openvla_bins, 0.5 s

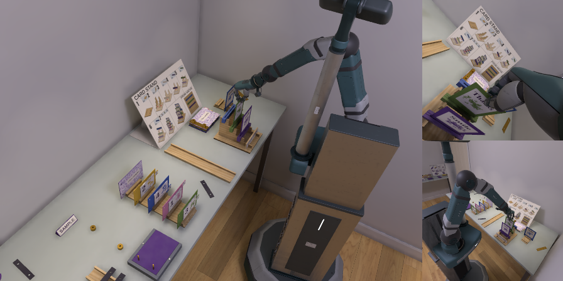R 143 -199 1733, -5 64 77, -86 -42 30, 0, tips 15 39 124, 21 51 125, 4 52 125. Base. Camera 1279, 7 -72 -69

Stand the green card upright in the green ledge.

128 129 131 130 128 128 1 129 129 129 128 128 128 128 128 128 128 128 128
